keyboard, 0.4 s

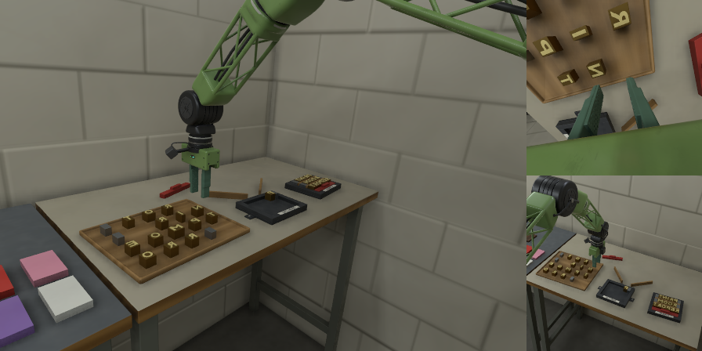R -153 343 856, 1 100 0, -74 0 68, 40. Base. Camera 395, 2 30 95, 100 -8 0

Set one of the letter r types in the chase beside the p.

> a68 f3 s37
